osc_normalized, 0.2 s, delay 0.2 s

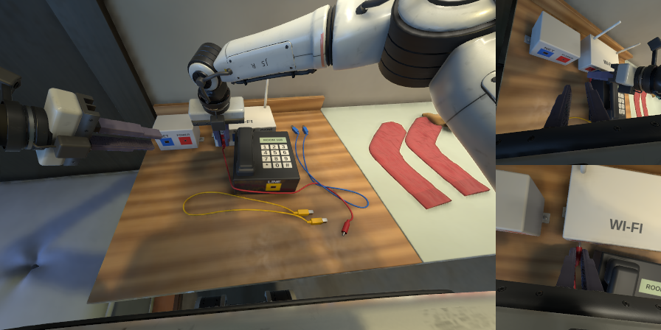R 564 44 50, 29 1 -96, 3 -100 0, 11. L 467 201 153, 55 -54 -64, 15 -69 70, 29. Base. Head -4 50. Camera 147 -6 422, 64 -5 -76, -7 -100 0

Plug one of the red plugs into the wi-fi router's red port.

[0.048, 0.000, 0.006, -0.003, -0.009, -0.002, 1.00, 0.000, 0.000, 0.000, 0.000, 0.000, 0.000, 0.55, 0.000, 0.000, 0.000, 0.000, 0.000]
